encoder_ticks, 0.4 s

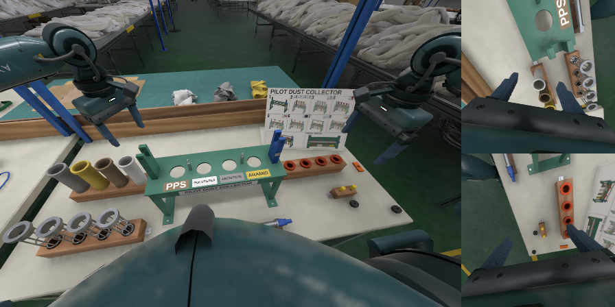R joints 89 89 -75 118 -83 103 -60, 338 -408 329, -1 0 -100, 100 0 -1, 110. L joints 101 45 -93 94 -81 95 -75, 488 220 330, 0 0 -100, -82 57 0, 78. Torso joints 431. Base. Head -10 48. Camera 107 -13 617, 66 -11 -75, -17 -99 0
3059,3058,1196,3392,1104,3214,1368,110,3201,2561,991,3120,1122,3123,1189,78,431,0,0,2048,1939,2597

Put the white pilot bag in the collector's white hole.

3059,3058,1196,3391,1104,3214,1368,110,3179,2598,975,3075,1094,3105,1308,78,431,0,0,2048,1939,2597
